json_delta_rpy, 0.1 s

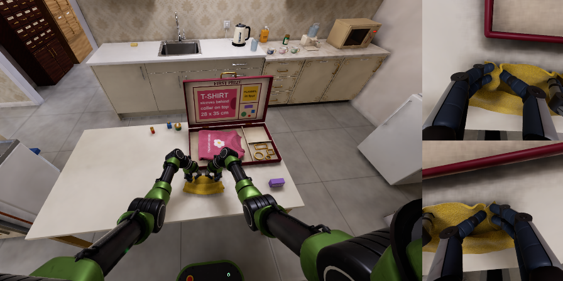R 606 -79 19, 0 0 -100, -5 -100 0, 6, tips 0 -20 145, 12 3 147, -12 4 147. L 616 57 19, 0 0 -100, -1 -100 0, 10, tips 0 20 145, 12 -6 147, -12 -8 147. Base. Head -6 49. Camera 110 -8 937, 65 -7 -75, -10 -100 0

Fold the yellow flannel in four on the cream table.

{"right": {"grip": 0.00, "thumb": {"thumb_x": 0.0, "thumb_y": 8.7, "thumb_z": -3.4}, "index": {"index_x": 0.0, "index_y": -4.7, "index_z": -3.4}, "middle": {"middle_x": 0.0, "middle_y": -4.6, "middle_z": -2.9}}, "left": {"grip": 0.00, "index": {"index_x": 0.0, "index_y": 0.9, "index_z": 0.1}, "middle": {"middle_x": 0.0, "middle_y": 1.3, "middle_z": -0.3}}}
